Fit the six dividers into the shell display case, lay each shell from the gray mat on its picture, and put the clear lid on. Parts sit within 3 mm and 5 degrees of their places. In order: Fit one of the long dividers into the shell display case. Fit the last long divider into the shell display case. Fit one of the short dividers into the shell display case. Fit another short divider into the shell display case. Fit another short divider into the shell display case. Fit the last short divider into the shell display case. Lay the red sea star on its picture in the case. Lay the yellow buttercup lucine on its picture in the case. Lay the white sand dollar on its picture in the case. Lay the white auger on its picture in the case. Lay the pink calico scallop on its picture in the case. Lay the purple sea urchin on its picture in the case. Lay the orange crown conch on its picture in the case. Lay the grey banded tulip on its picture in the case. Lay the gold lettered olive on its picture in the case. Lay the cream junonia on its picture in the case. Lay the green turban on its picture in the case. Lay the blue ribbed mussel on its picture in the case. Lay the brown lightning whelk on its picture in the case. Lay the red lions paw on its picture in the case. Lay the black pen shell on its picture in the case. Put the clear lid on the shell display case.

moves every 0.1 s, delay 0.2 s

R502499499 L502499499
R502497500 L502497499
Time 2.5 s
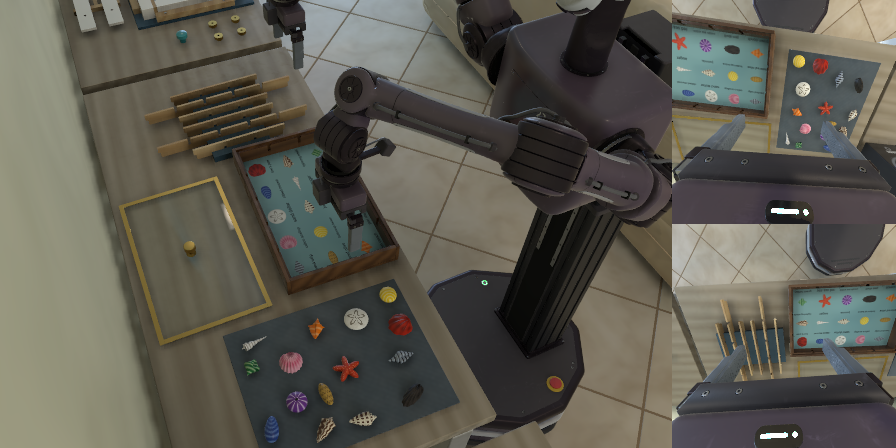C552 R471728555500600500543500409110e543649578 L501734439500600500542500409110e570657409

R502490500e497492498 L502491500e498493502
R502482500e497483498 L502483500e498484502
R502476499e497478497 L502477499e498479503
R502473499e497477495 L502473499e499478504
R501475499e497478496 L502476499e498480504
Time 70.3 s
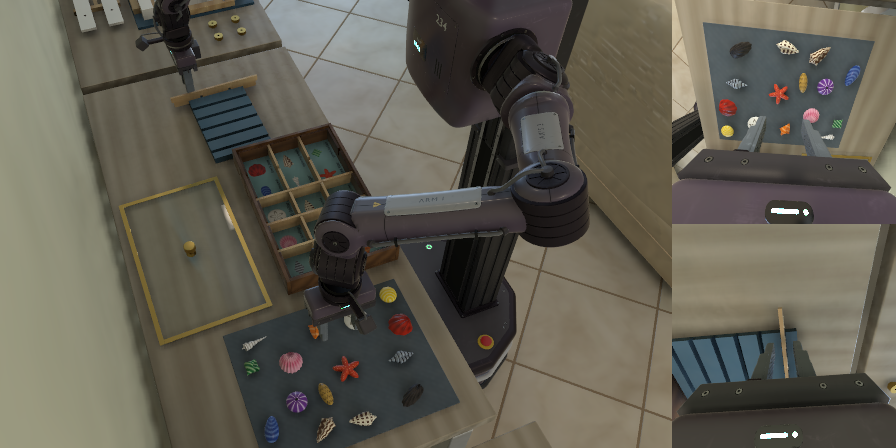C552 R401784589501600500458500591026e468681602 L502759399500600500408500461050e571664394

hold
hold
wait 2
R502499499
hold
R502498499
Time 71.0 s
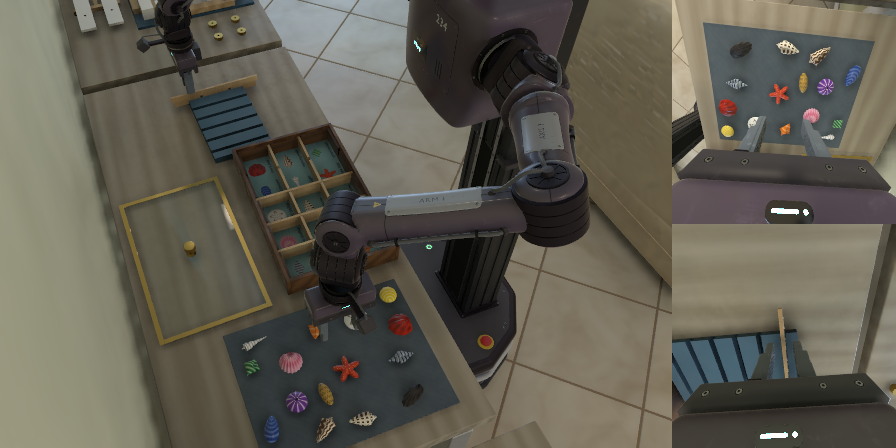C552 R401784589500600500458500591026e468681602 L502759399500600500408500461050e571664394

hold
hold
hold
R501503500
R501506500
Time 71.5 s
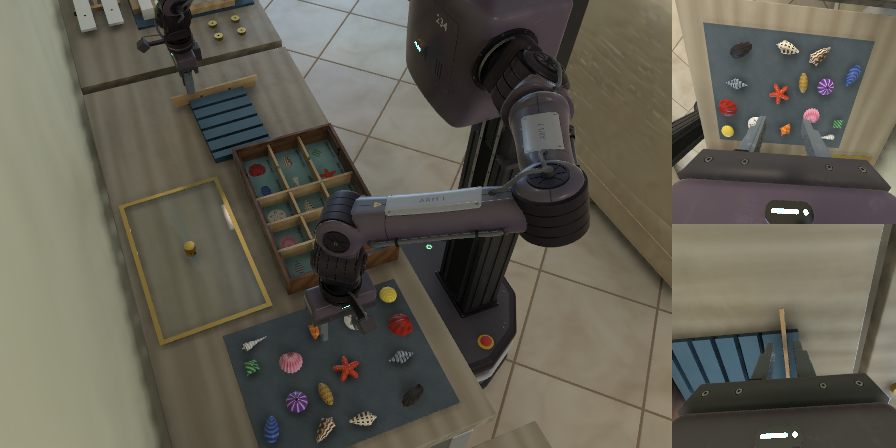C552 R401784589500600500458500591026e468681603 L502759399500600500408500461050e571664394

R502509500
R502511500
R501510500
R502508500
R502506500
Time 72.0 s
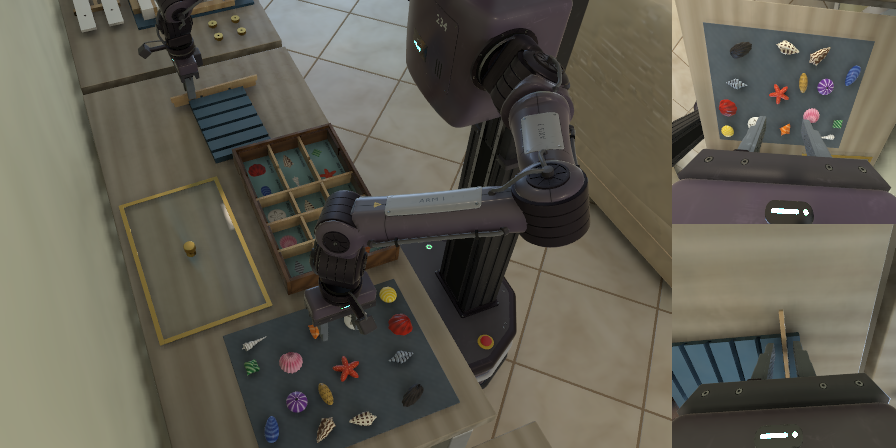C552 R401789589500600500458500591026e467684601 L502759399500600500408500461050e571664394

R501503500
hold
hold
R502499500500500500474
hold
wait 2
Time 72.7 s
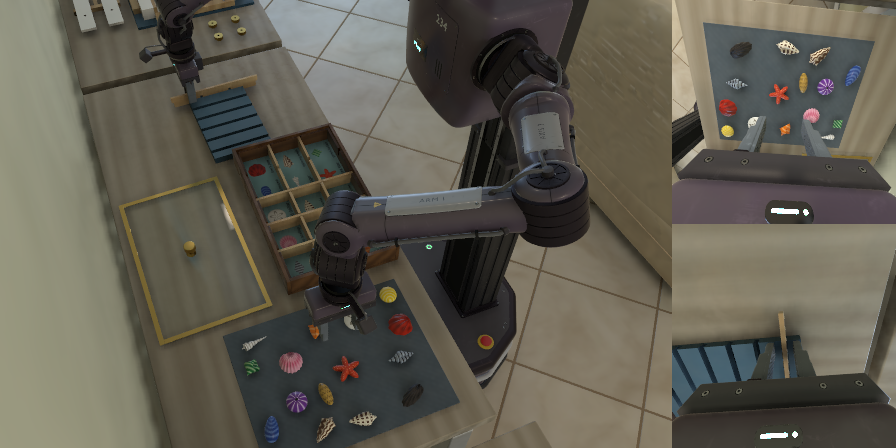C552 R401792589500600500458500591026e467686600 L502759399500600500408500461050e571664394

hold
hold
hold
hold
R502491500
R503482499
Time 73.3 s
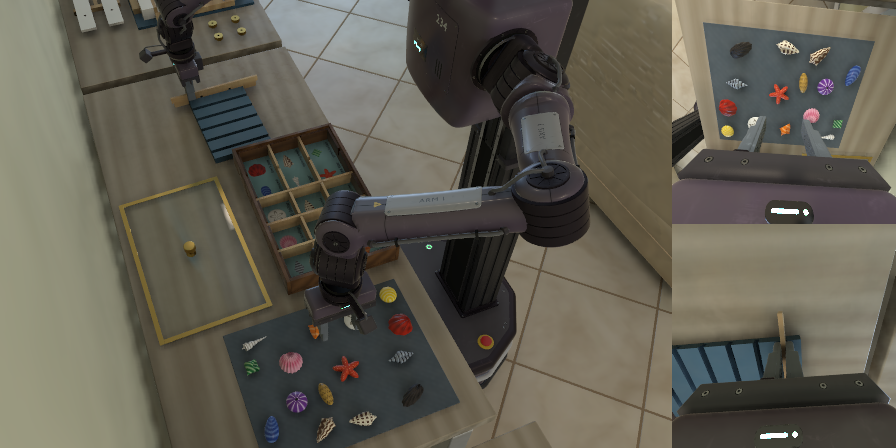C552 R401792589500600500458500591005e467686600 L502759399500600500408500461050e571664394

R507472493
R514466484
R525468471
R534475460
R539485455500501500500
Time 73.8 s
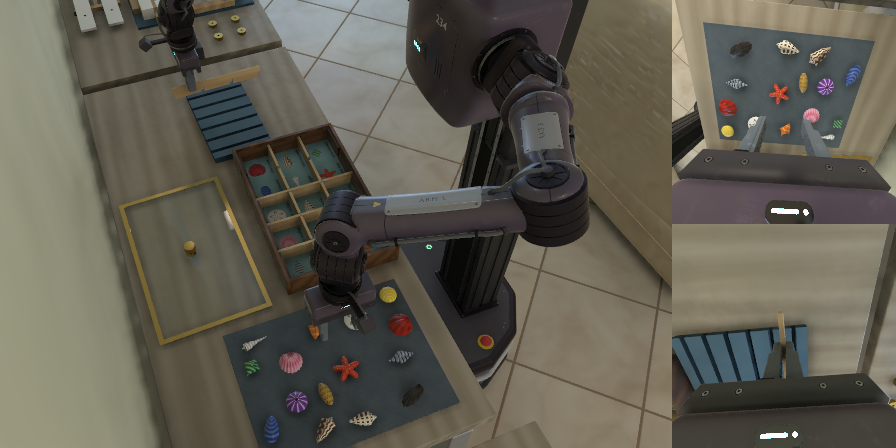C552 R405779583500600500458500591005e469679606 L502759399500600500408500461050e571664394

R540493452e500495499 Le496500500
R540497451500501499500
R540499451
R541500451
R541500451499501500500
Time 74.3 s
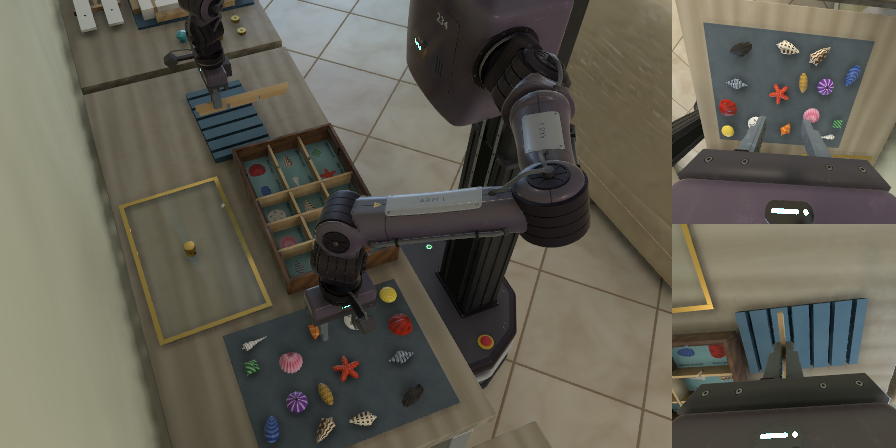C552 R427773558499600500460499591005e472675610 L502759399500600500408500461050e571664394

R541499451
R540500453500501499500e486502470
R535503457e486502466
R530507463500501500500e488505468
R522512474
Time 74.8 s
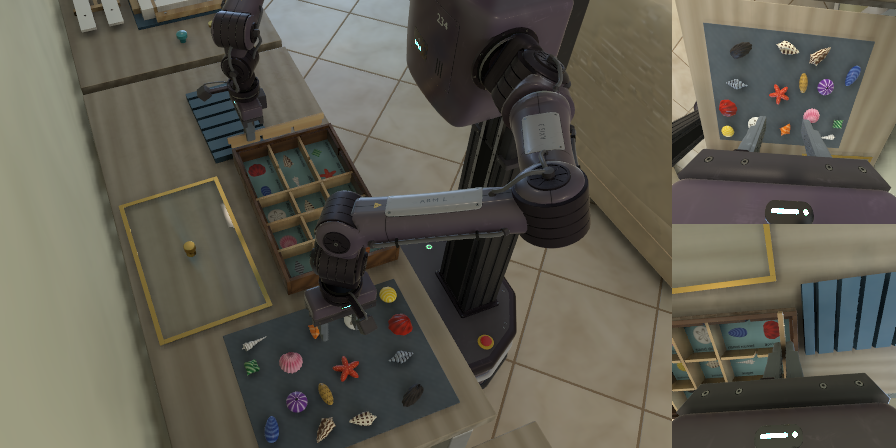C552 R449774531500600500461500592005e466677599 L502759399500600500408500461050e571664394

R515517485
R507515494
R503510499
hold
hold
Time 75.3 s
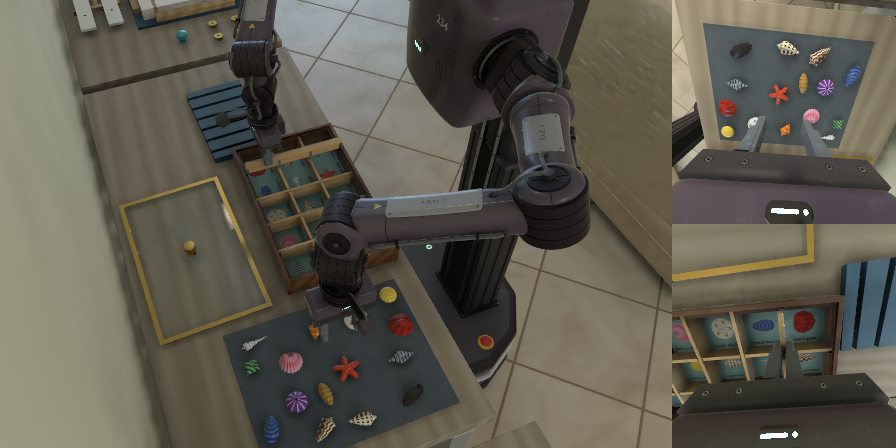C552 R458781521500600500462500592005e463681588 L502759398500600500408500461050e571664394

hold
hold
hold
R499500502
hold
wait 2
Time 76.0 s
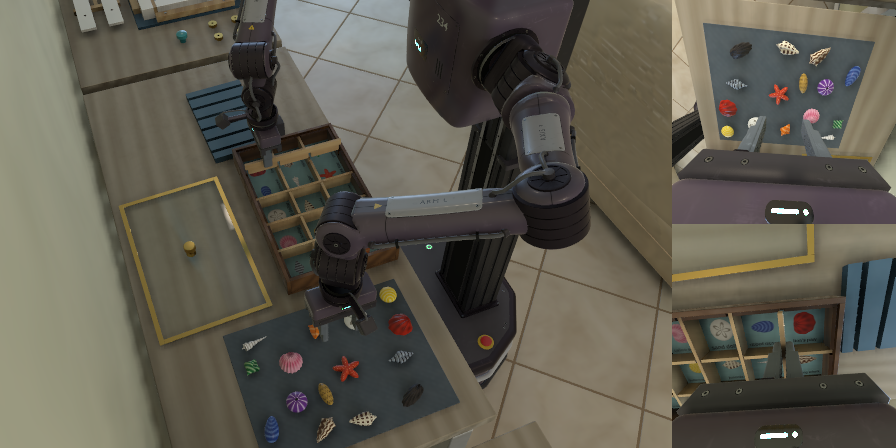C552 R458782521500600500462500592005e463681588 L502759398500600500408500461050e571664394

R501500501
R500502501499500502500
R500503501499500503500
R500503501499500502500
R500503501499500501500
R501504502
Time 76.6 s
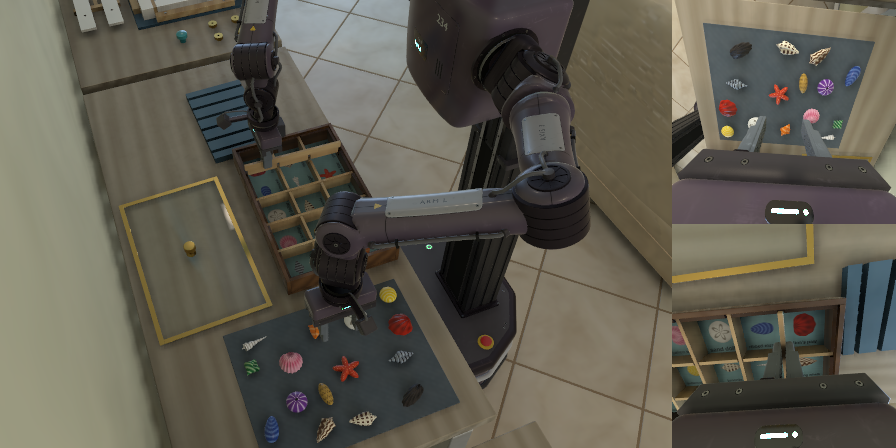C552 R457783521497600499462500592005e463682588 L502759398500600500408500461050e571664394

R502503502
R502503501
R502503501
R502503502
R501504502
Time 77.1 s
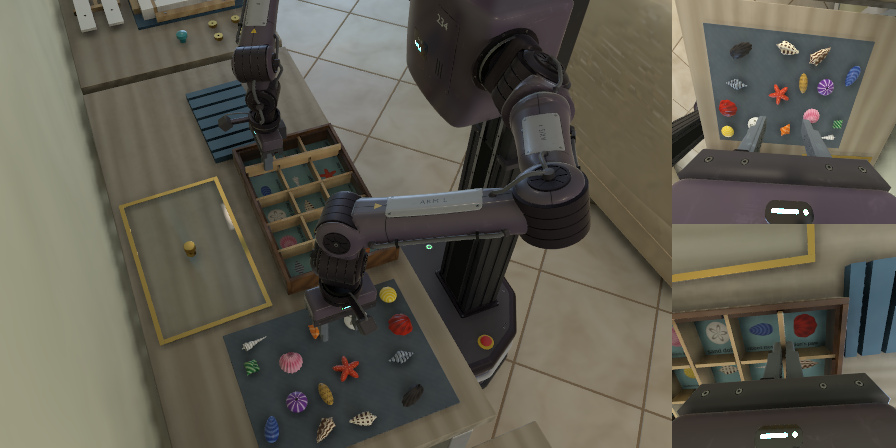C552 R458785521497600498462500592005e463683589 L502759398500600500408500461050e571664394

R501505501500500499500
R501505501
R500505501501500499500
R500505501501500499500
R500505501
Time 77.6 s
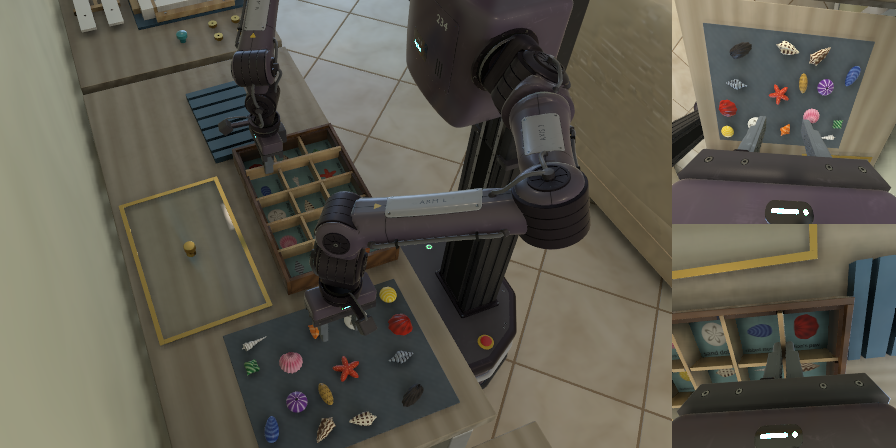C552 R458788521498600499462500592005e463684588 L502759398500600500408500461050e571664394

R501505501500500499500
R501505501
R501504501500500499500
R501503501
R501502501
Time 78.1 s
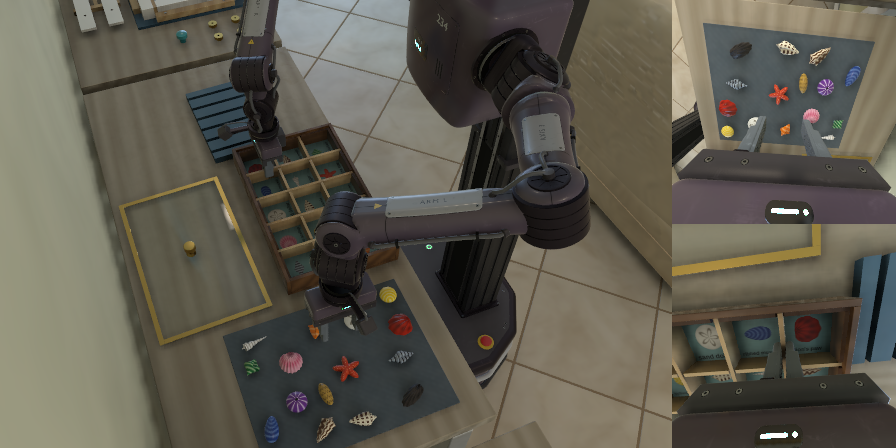C552 R458791521500600500462500592005e463686586 L502759398500600500408500461050e571664394

R501502501
hold
hold
R500500501
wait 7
R501499501500500500511
hold
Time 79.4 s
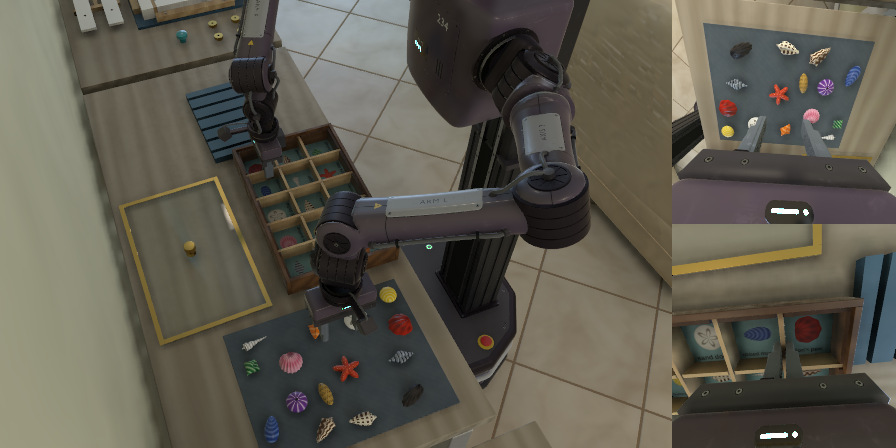C552 R458791521500600500462500592005e463686586 L502759398500600500408500461050e571664394

hold
hold
hold
hold
hold
R500495501 L501502502500497500500
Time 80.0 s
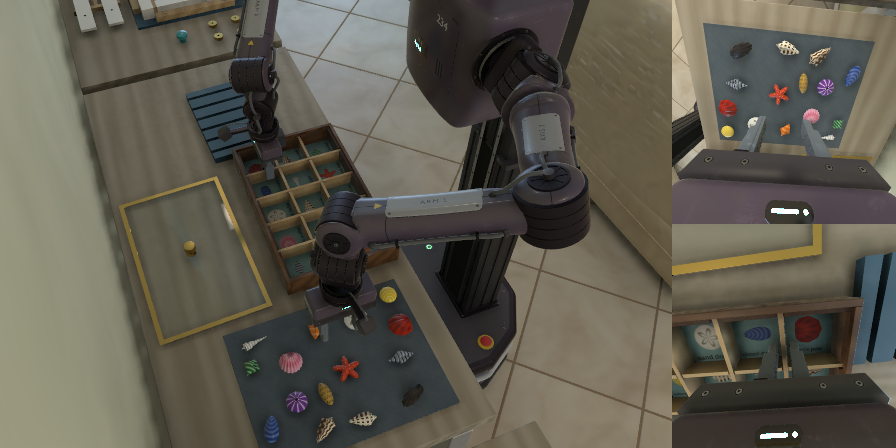C552 R458791521500600500462500592016e463686586 L502759398500600500408500461050e571664394

R500488501 L502507502500492500500
R500477504 L502515502500485500500
R499466509 L503524503500478500500
R494462523 L503530503500476501500e493518499
R490463539 L503531503500478501500e494518499
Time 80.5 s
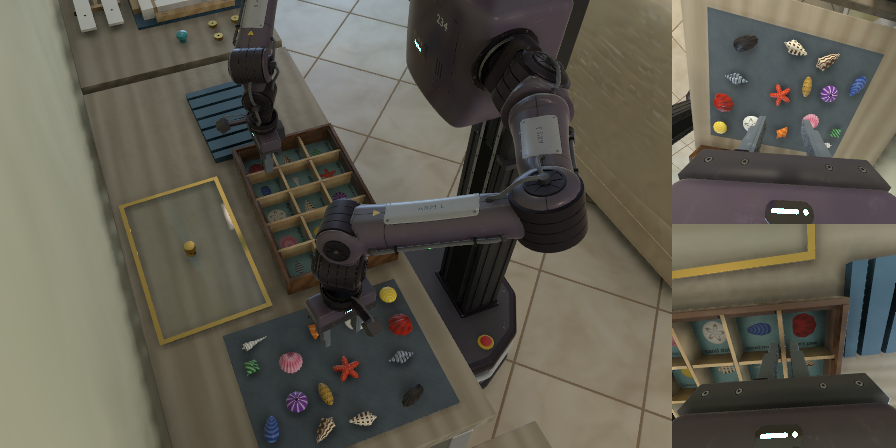C552 R457784522500600500461500592016e463684588 L502765399500600500416500446050e571666394

R487470551 L503528503500483500500
R485479558 L501523503500490500500
R485489561 L500516502499495500500
R484496561e528498538 L501509501
R484500559e527499532 L501504500
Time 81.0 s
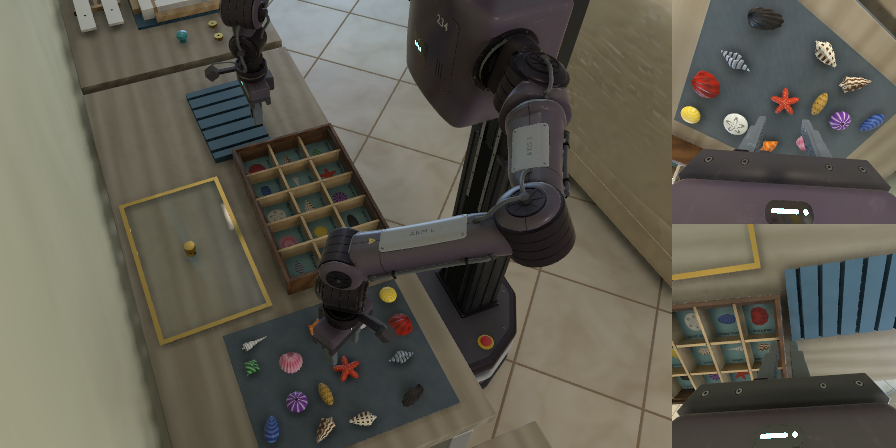C552 R450767546500600499462500592016e472675610 L503781400500600500437500422050e568673393

R485500558e526500526
R487500552e522502521
R489499544
R492500532
R496500518
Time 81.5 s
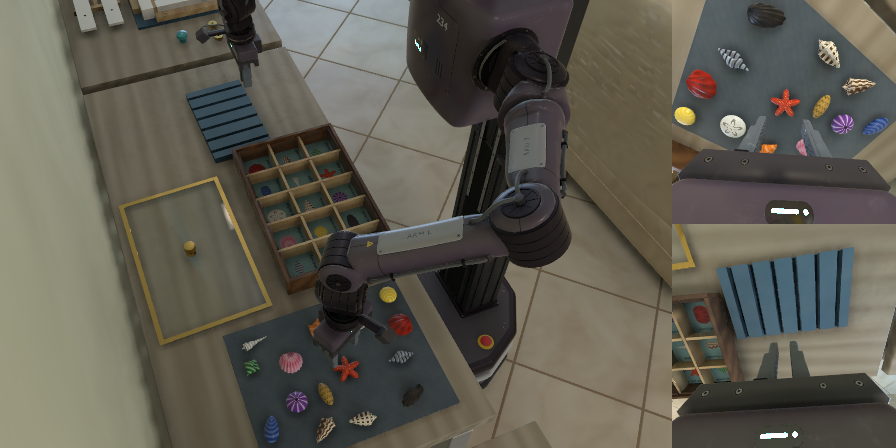C552 R441767577500600499462501592016e487675629 L503782400500600500438500422050e567675394

R499499508
hold
hold
hold
hold
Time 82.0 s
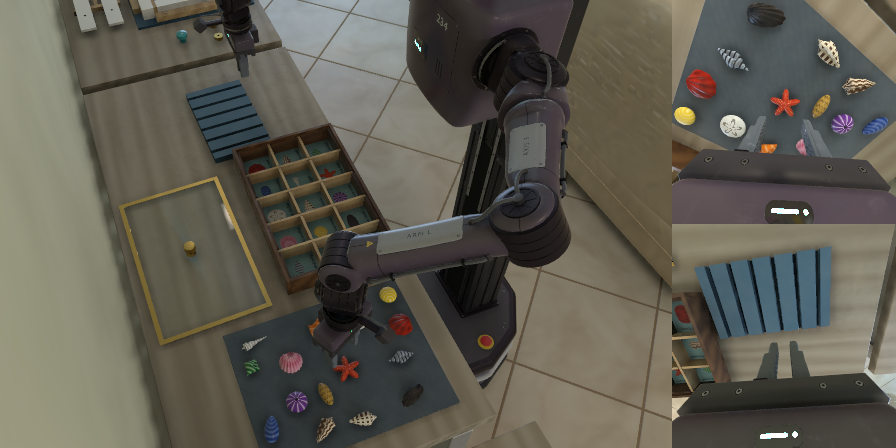C552 R439767585500600500461500592016e491676632 L503782400500600500438500422050e567674394

hold
hold
R501500499 L501500499
L502500498
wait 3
L501505501
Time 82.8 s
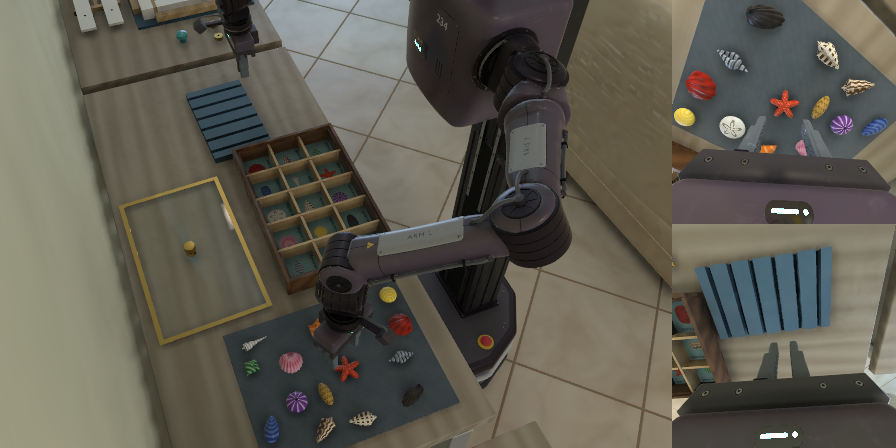C552 R439767584500600500462500592016e491676632 L503782399500600500438500422050e567675394

L501512500
L501518500
Re496500498 L501521500e494515501
L501520500
L501517500501499501500
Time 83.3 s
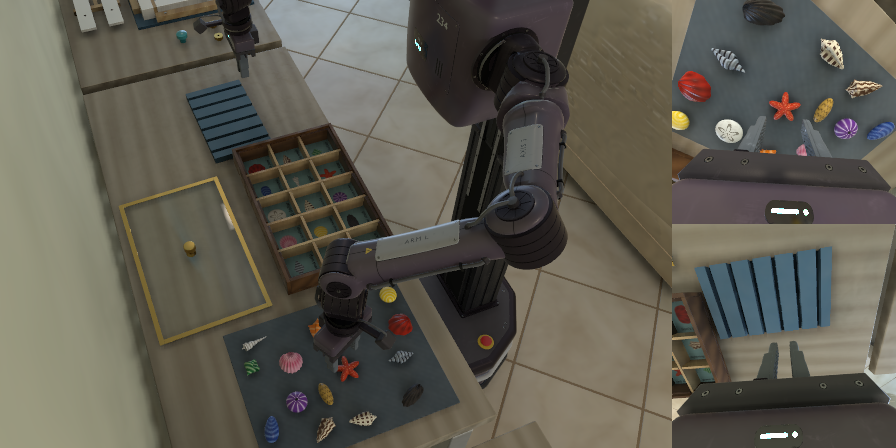C552 R439767584500600500462500592016e491676632 L503787399500600500438500422050e565676394

L501511500
L501506500500500500500
L501502500
R501499500
L501500500500500500482
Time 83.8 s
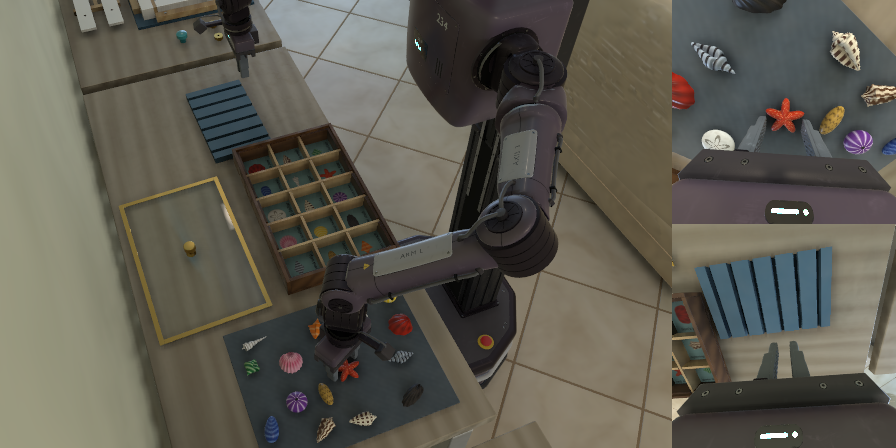C552 R439767584500600500462500592016e491676632 L503796399500600500438500421050e563682394

hold
hold
hold
hold
hold
hold
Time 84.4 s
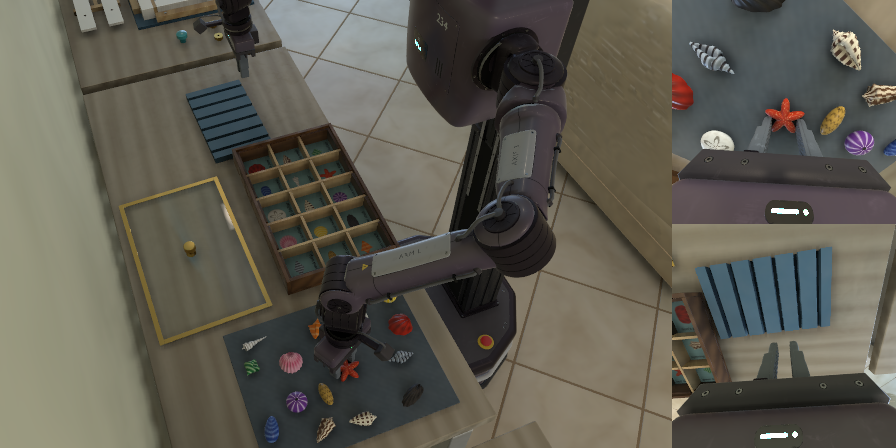C552 R439767584500600500462500592016e491676632 L503796399500600500438500421034e563682394

hold
L501490500
L501480501
L502470502500502500500
L501463506500506500500
L500463519500516500500
L500469533500527500500e497485501
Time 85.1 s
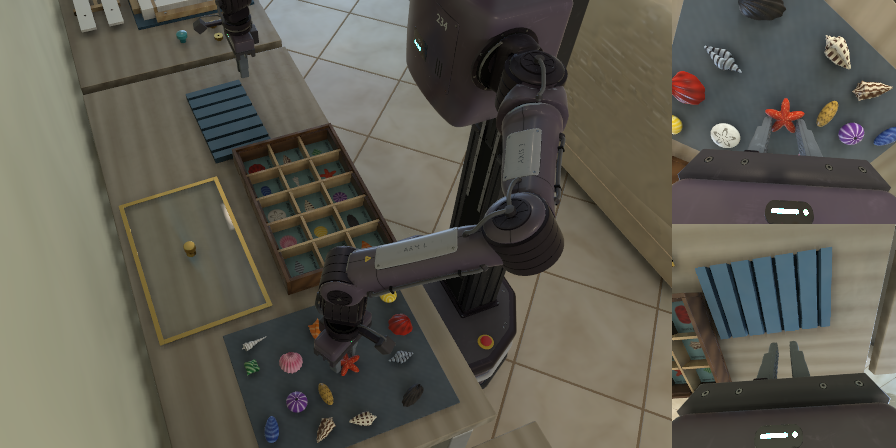C552 R439767584500600500462500592016e491676632 L503788400500600500437500422034e566679394

L499480542500535500500e488487503
L499490548500540500500
L499496551500543500500
L499499551500543500500
L499500551500543500500e467495511
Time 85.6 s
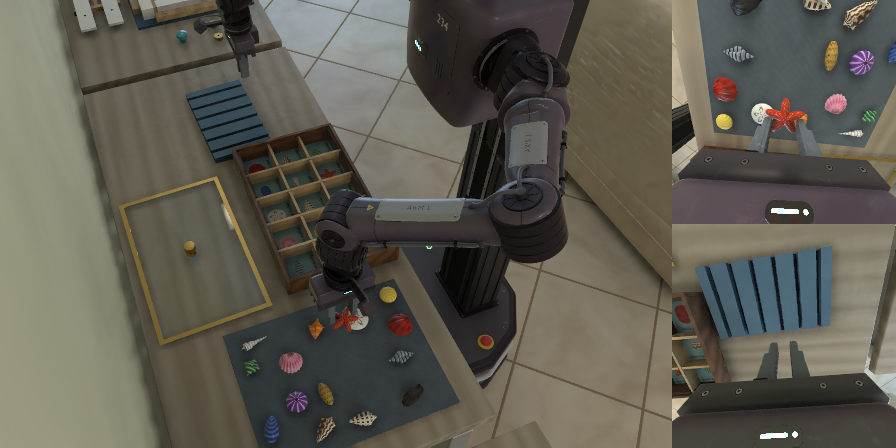C552 R439767584500600500462500592016e491677632 L502774418500600500406500466034e565672394

L499500550500543500500e463493515
L499500550500543500500
L500500551501543500500
L499499551501543500500
L499499550500543500500e461495528
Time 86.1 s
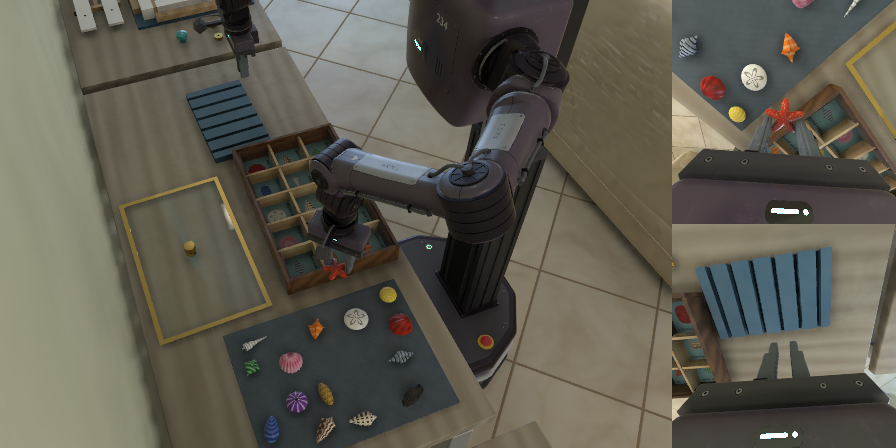C552 R439767584500600500462500592016e491676632 L501774446500600499412500547034e546670401

L499499550500542500500e461494533
L499499550500542501500e464496536
L499499550501543500500e467497538
L499499549501543500500e470497542
L500500549500543500500
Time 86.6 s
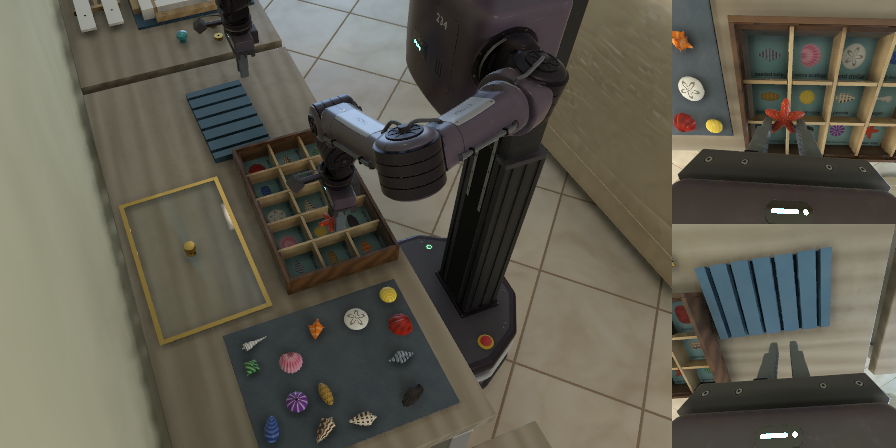C552 R439767584500600500462500592016e491676632 L499774475500600499476500597034e525667417

L500500549500543500500
L499499550501542501500
L499499549501542501500
L500504545500539500500
L500510539500534500500
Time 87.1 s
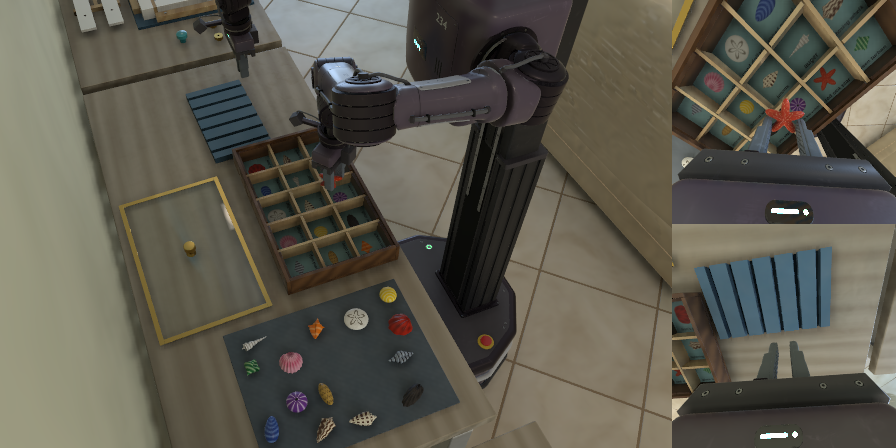C552 R439767584500600500462500592016e491676631 L497774503500600500556500583034e510666442

L500517528500525500500
L500522518501516500500e496521520
L500518508501508501500e497523505
L501511501e499519501
L501505499500500500500
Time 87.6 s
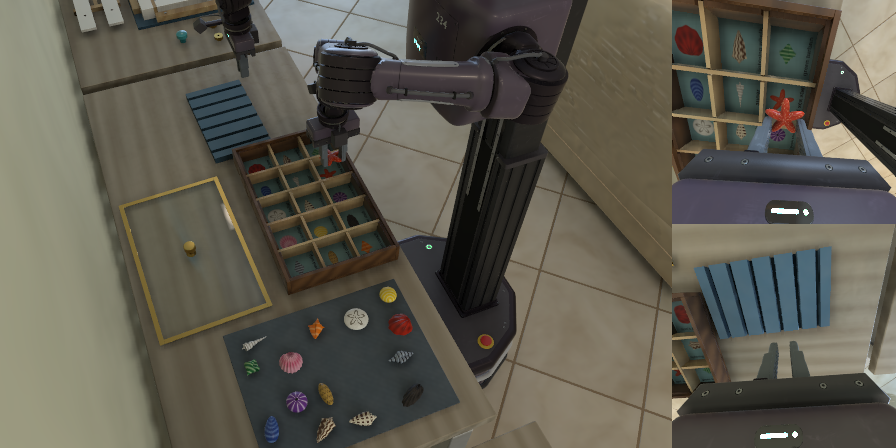C552 R439768585500600500462500592016e491677631 L496782523500600500592500540034e505670462

hold
hold
hold
hold
Le500507498
